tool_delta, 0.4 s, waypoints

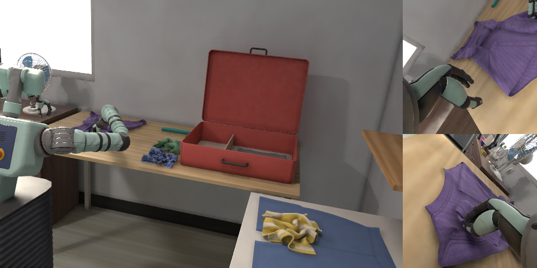R -532 721 1980, 0 100 0, -77 0 64, 0, tips 14 37 102, 18 49 104, 4 48 103. L -850 624 2049, 0 100 0, -49 0 -87, 35, tips 12 -16 104, 18 -63 105, 3 -63 105. Base. Camera 748, 2 31 95, 100 -8 0

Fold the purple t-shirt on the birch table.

R513520499500500500500t502521489i499484493m500493497 L500500500500500500501t500500500i500500500m500500500 B499500500
